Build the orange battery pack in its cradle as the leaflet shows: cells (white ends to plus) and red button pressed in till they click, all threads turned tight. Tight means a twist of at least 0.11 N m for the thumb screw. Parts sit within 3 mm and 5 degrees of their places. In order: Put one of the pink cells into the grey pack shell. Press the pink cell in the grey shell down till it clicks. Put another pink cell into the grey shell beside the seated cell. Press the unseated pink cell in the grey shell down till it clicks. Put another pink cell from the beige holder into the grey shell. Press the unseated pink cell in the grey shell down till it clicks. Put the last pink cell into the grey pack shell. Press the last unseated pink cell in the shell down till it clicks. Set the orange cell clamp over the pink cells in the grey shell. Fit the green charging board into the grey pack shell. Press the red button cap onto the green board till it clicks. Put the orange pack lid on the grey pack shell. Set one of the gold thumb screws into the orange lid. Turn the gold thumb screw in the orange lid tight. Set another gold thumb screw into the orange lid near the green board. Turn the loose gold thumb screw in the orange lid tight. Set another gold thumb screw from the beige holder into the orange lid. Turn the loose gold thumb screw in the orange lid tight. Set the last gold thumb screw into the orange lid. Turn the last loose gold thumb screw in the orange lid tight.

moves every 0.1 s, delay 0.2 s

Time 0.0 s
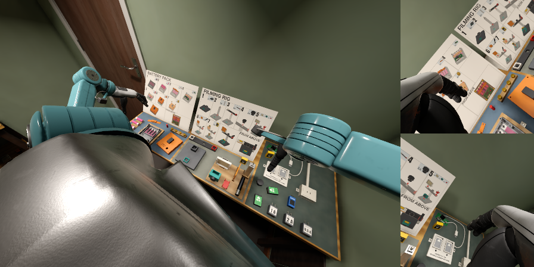C550 R562592306500600500575500567096t515488623i521606624m504606625e597543240 L415613385500600500425500433096t515512623i521394624m504394625e405583304 E549551

hold
B499503502
B497510509
B493519518
B490529526
B487539533
B484546540
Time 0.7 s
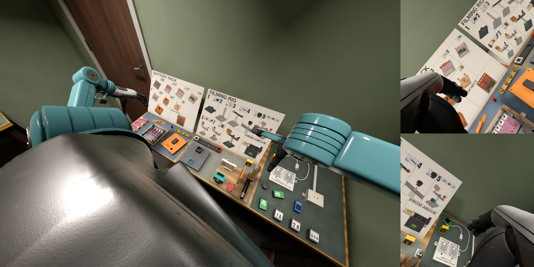C550 R561592306500600500575500567096t515488623i521606624m504606625e596543240 L415612385500600500425500433096t515512623i521394624m504394625e404583304 E549551

B481552547
B479557551
B477560554
B476562556
B476563557
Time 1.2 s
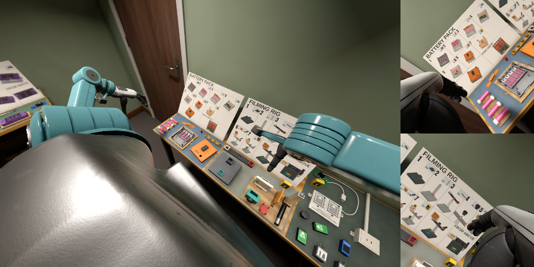C550 R561592306500600500575500567096t515488623i521606624m504606625e600543236 L415613385500600500425500433096t515512623i521394624m504394625e409583304 E549551

B477562556
B478559553
B479555550
B481550545
B484543539
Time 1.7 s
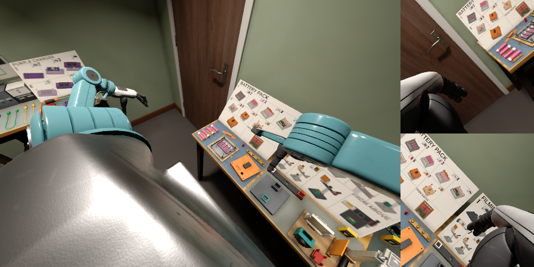C550 R562592306500600500575500567096t515488623i521606624m504606625e601543236 L415613384500600500425500433096t515512623i521394624m504394625e409583303 E549551

B488536532
B491527524
B494518516
B497508507
hold
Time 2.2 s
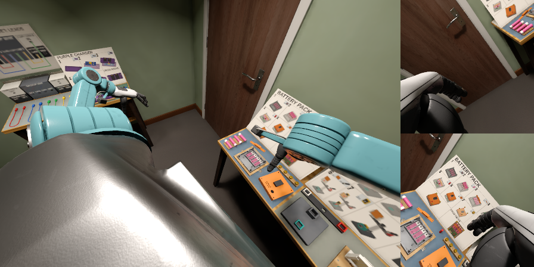C550 R562592306500600500575500567096t515488623i521606624m504606625e599543238 L415613384500600500425500433096t515512623i521394624m504394625e407583303 E549551

hold
hold
hold
hold
hold
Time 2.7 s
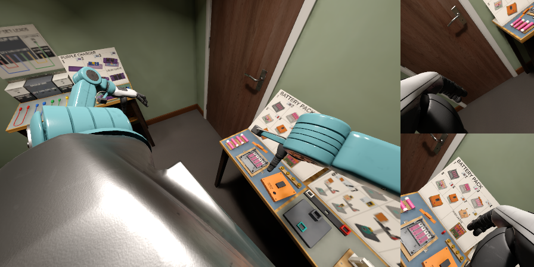C550 R561592306500600500575500567096t515488623i521606624m504606625e597543240 L415613385500600500425500433096t515512623i521394624m504394625e405583304 E549551

hold
E495498
E473489
E441476
E409463
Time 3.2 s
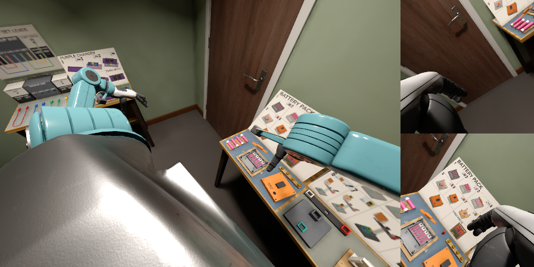C550 R561592306500600500574500568096t515488623i521606624m504606625e597543241 L413613383500600500426500433096t515512623i521394624m504394625e404584302 E548550

E390455
E390455
E409463
E443477
hold
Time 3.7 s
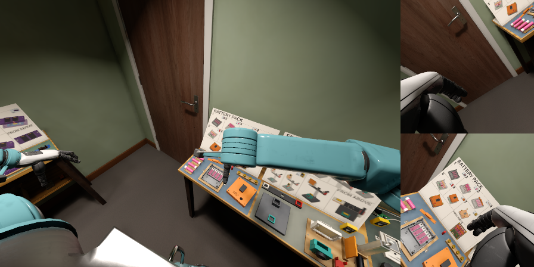C538 R519596324500600500533500594096t515488623i521606624m504606625e582547284 L353616322500600500467500406096t515512623i521394624m504394625e383587247 E520539

hold
hold
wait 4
Li499500500m500507500
Li497500500m500533494
Li495500500m501556473
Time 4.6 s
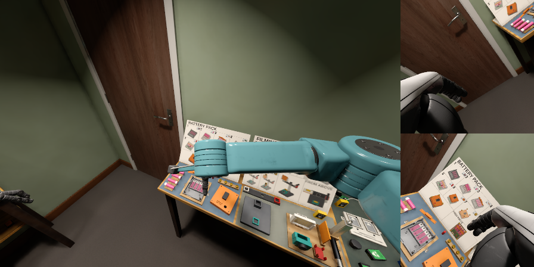C535 R505597326500600500519500598096t515488623i521606624m504606625e574548295 L341617300500600500481500402096t515512623i521394624m504394625e382588229 E512536

Li495500500m502552457
Lm502529460
hold
Lm500502491
Lm500501494
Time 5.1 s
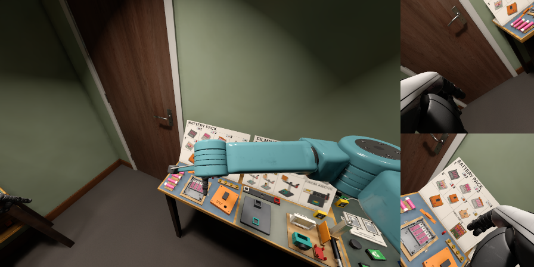C535 R505597326500600500519500598096t515488623i521606624m504606625e574548295 L341617300500600500481500402073t515512623i516395624m505453592e382588229 E512536

Lm500500496
hold
hold
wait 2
L501501501500499499500
L504503503501497498500
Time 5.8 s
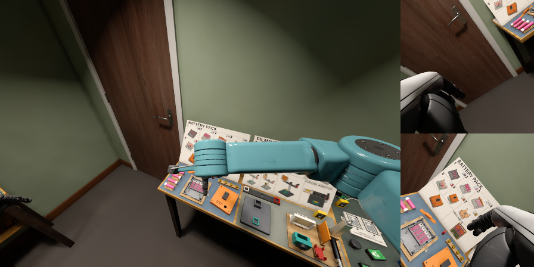C535 R505597326500600500519500598096t515488623i521606624m504606625e574548295 L341617300500600500481500402072t515512623i515395624m506456575e382588229 E512536

L508505507503494496500
L513507511505491494500e514517504
L518509515506488492500e519523508
L523511520507487490500e523526511
L528512526507486488500e526527515
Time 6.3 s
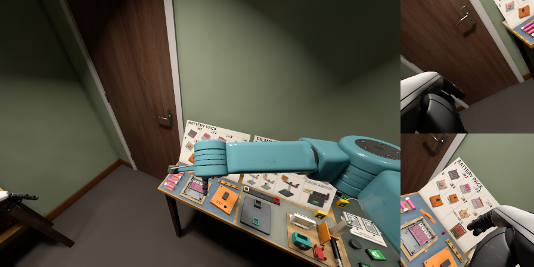C535 R505597326500600500519500598096t515488623i521606624m504606625e574548295 L345620303507600505491506401072t515512623i515395624m506456575e385592230 E512536

L533512532507487486500e530527520
L538513537506489486500e532526527
L543514542503492487500e534524534
L548514547501496489500e535519540
L553511552499500491500e535513546
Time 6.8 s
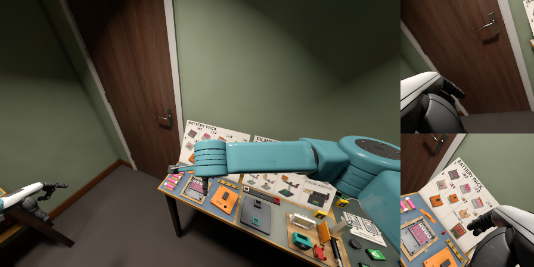C535 R505597326500600500519500598096t515488623i521606624m504606625e574548295 L363626320526594520517516403072t515512623i515395624m506456575e399606239 E512536

L558507555497504493500e535507550
L563500556496508496500e534501553
L566491557495510499500e534494555
L566481555495511501500e534487555
L566471552496512502500e533481554
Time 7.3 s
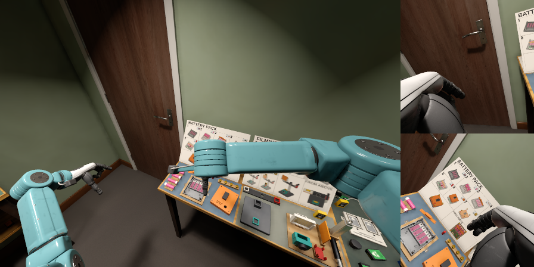C535 R505597326500600500519500598096t515488623i521606624m504606625e574548295 L393629348539591514513510401072t515512623i515395624m506456575e417612264 E512536

L564462548497512504500e531475551
L560455543497511506500e530470548
L555448536498510508500e529465544
L550444530499509510500e527463539
L544441524500508511500e524461534
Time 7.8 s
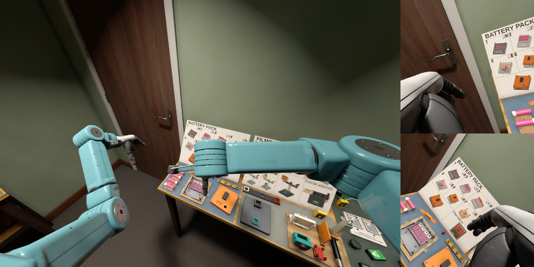C535 R505597326500600500519500598096t515488623i521606624m504606625e574548295 L423614371536593500494503400072t515512623i515395624m506456575e434601292 E512536

L538441518500506511500e522461528
L532442513501504510500e520462523
L527446508502502510500e518465518
L522450504502502510500e516468514
L518456502502501509500e513471511
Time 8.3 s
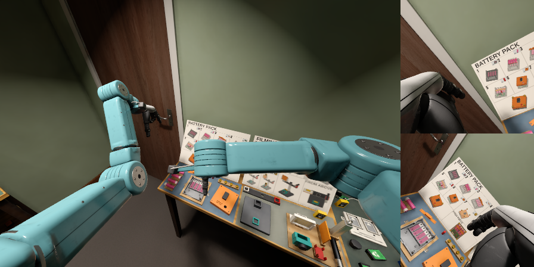C535 R505597326500600500519500598096t515488623i521606624m504606625e574548295 L444584383517598496481499402072t515512623i515395624m506456575e446580309 E512536

L514463500502500507500e510476508
L510471500502499506500e508481505
L507480499502500504500e506487503
L504489499501500502500
L501495500
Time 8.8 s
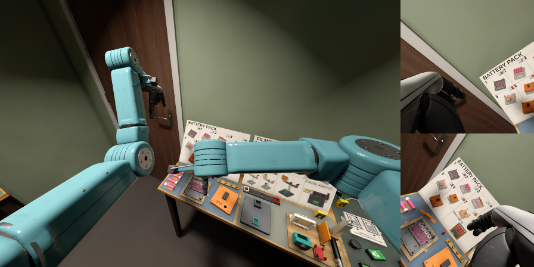C535 R505597326500600500519500598096t515488623i521606624m504606625e574548295 L453561385501600499481499402072t515512623i515395624m506456575e453566315 E512536

hold
hold
hold
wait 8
R510495501
R523488502
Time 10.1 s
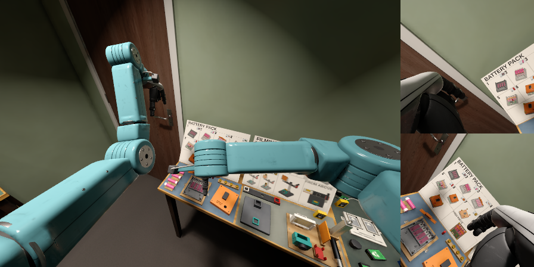C535 R505597326500600500519500598096t515488623i521606624m504606625e574548295 L454559385500600500481500402072t515512623i515395624m506456575e453564315 E512536

R536482504
R544478505
R549475505
R550475505e543483478
R551475506
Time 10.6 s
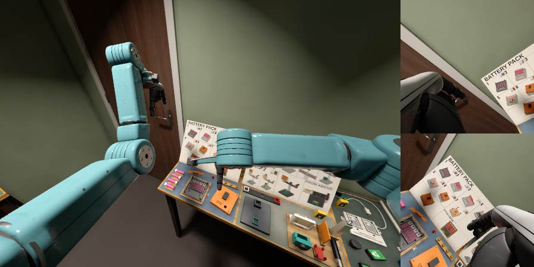C535 R519590327500600500519500598096t515488623i521606624m504606625e587545291 L454559385500600500481500402072t515512623i515395624m506456575e453564315 E512536

R551475506
R551475505
R550474506
R550474506
R550475506
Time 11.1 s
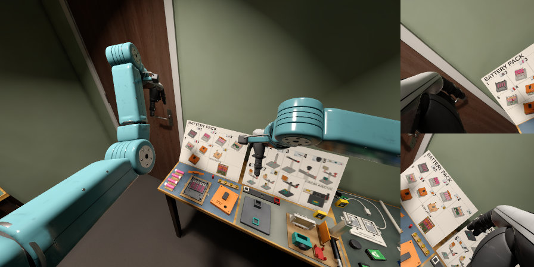C535 R545577330500600500519500598096t515488623i521606624m504606625e608538278 L454559385500600500481500402072t515512623i515395624m506456575e453564315 E512536

R551475506
R551475505e518492473 Le501500500
R551475505e515491475
R550475506
R550475506
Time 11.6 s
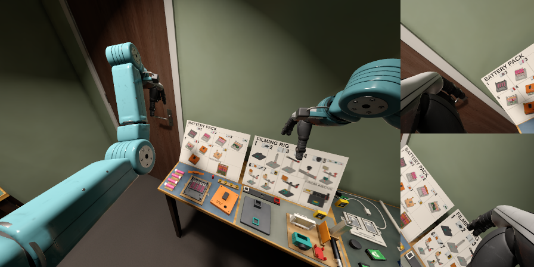C535 R572564334500600500519500598096t515488623i521606624m504606625e621535263 L454559385500600500481500402072t515512623i515395624m506456575e453564315 E512536

R550475506
R550475505
R546477505
R537482504
R525487503
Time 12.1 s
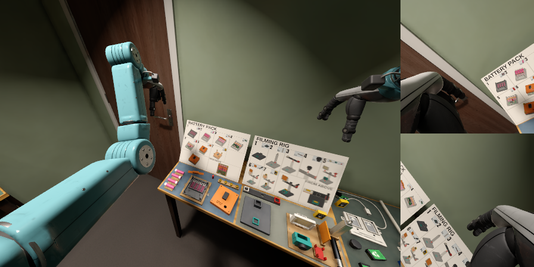C535 R598550337500600500519500598096t515488623i521606624m504606625e626532254 L454559384500600500481500402072t515512623i515395624m506456575e454564315 E512536

R513493502
hold
hold
hold
hold
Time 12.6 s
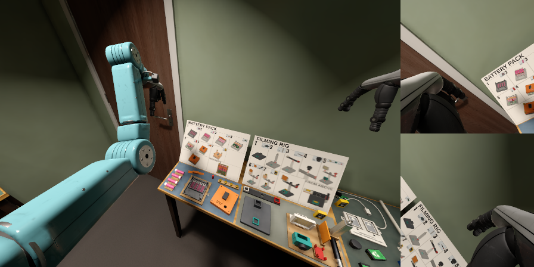C535 R610544338500600500519500598096t515488623i521606624m504606625e626530254 L454559384500600500481500402072t515512623i515395624m506456575e454564315 E512536

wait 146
L500500498500507500500t500495502i500510502
L501500495500516500500t500489502e489500502
L502500493500523500500t500489501i500509501e478501503
L502501491500528500500t500495500i500504500e470501503
L502501490500531500500t500497500i500502500e468497503
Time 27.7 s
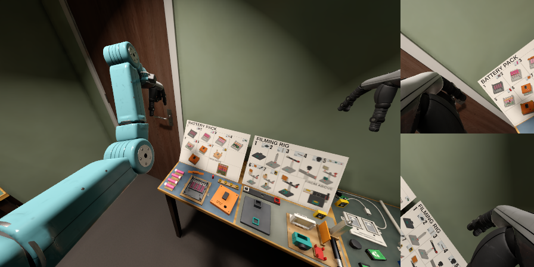C535 R610544338500600500519500598096t515488623i521606624m504606625e626530254 L454559384500600500470500405063t515508624i515402625m506456575e452564316 E512536

L503500490500532499500t500498500i500504500e469494503
L503500491500532499500t500491501i500510501m500500497e470491502
L503501491499532499500t500498500i500502500m500500499e472487502
L503500491499532499500t500501500i500497500e475483502
L502500491500530499500m500500502e479482502
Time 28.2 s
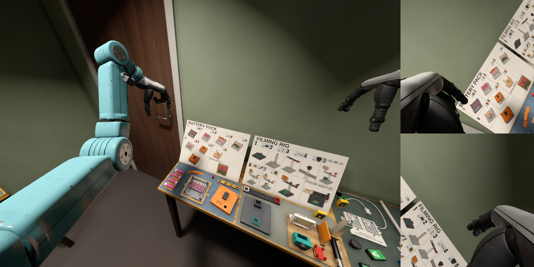C535 R610544338500600500519500598096t515488623i521606624m504606625e626530254 L455559379499600501425500434051t515499625i515410626m506456574e436562317 E512536

L502499492500524499500m500500501e485484501
L501499494500518499500e491487501
L501500497500510500500e495493500
hold
hold
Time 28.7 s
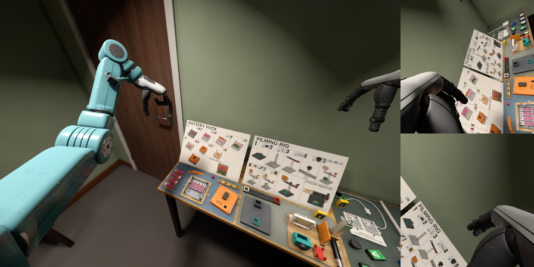C535 R610544338500600500519500598096t515488623i521606624m504606625e626530254 L457559375500600501404500473052t516499625i515407626m506456574e427554317 E512536

hold
hold
Le489496498
Le481492497
L499500500e479490496
Le481490496
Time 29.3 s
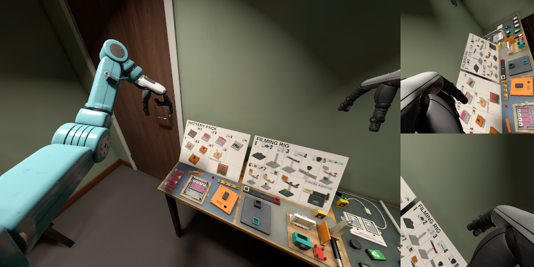C535 R610544338500600500519500598096t515488623i521606624m504606625e626530254 L457559374500600501402500479053t515499625i515407626m506456574e425553317 E512536

Le483488497
Le484488496
Le485486496
Le486487495
Le487485495
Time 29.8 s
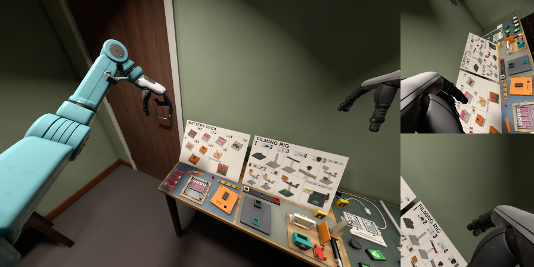C535 R610544338500600500519500598096t515488623i521606624m504606625e626530254 L457559374499600501402500479053t515499625i515407626m506456574e415547315 E512536

Le489484496
Le492486497
L499500500
hold
hold
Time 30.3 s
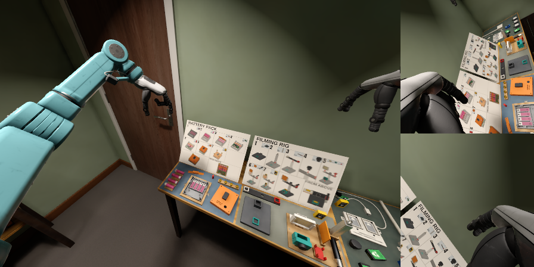C535 R610544338500600500519500598096t515488623i521606624m504606625e626530254 L457559374500600500402500479053t515499625i515407626m506456574e409540313 E512536

hold
R500501500 L500502500
R500504500e500505501 L500505500e501508501
R500509500e500512503 L500508500e503514503
R500513501e500518504 L500512501e503518503
R500515501e500521504 L501515501e502520503
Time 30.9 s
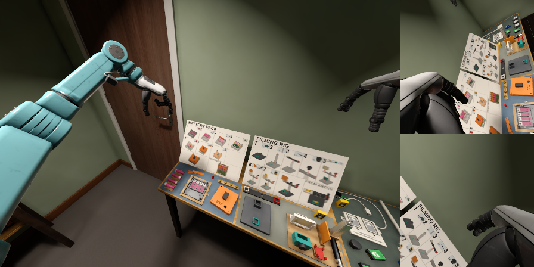C535 R610544338500600500519500598096t515488623i521606624m504606625e626531254 L457560374500600501402500479053t515499625i515407626m506456574e409540312 E512536

R500519500e501523504 L501519500499500500500e501523503
R501522500e501526504 L500522500e500527503
R501526500e501530504 L500526500e499530503
R500526501e502529504 L500526501e499530503
R500524500e501527504 L500524501e499528503
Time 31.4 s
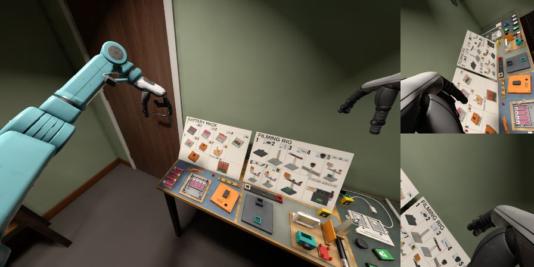C535 R610545337500600500519500598096t515488623i521606624m504606625e626535254 L457560373500600500402500479053t515499625i515407626m506456574e409544313 E512536

R500523500e501526504 L500523500e499528503
R500520500e501524505 L500520500e499525503
R500520501499500500500e501523504 L500520500e499524503
R500520500e501522504 L500519500e499523503
R500518500e501520503 L500518500e499522503
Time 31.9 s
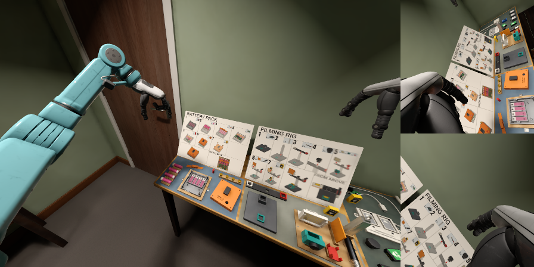C535 R609547334500600500519500598096t515488623i521606624m504606625e626537253 L456562370500600500402500479053t515499625i515407626m506456574e408547311 E512536

R500517500e502520503 L500518500e499521503
R500516500e502520503 L500518500e499520503
R500516501e502519503 L500517500e499519503
R500516501e502518503 L500515500e499519504
R500520500e502522503 L500519500e498523504
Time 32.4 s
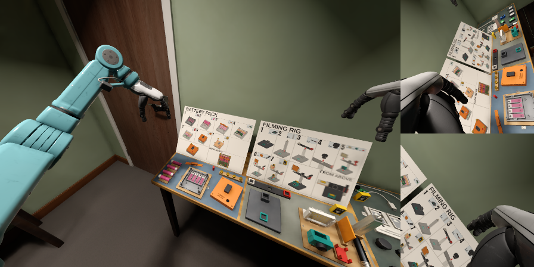C535 R609547332500600499519501598096t515488623i521606624m504606625e627540252 L455562368500600500402500479053t515499625i515407626m506456574e407550310 E512536

R500522500e503525503 L500521501e498525504
R500521500e502524504 L500521501e499525505
R500520500e502523504 L500520500e499524505
R500520500e502523504 L500521500e498524504
R500520500e502523504 L500521500e498524504
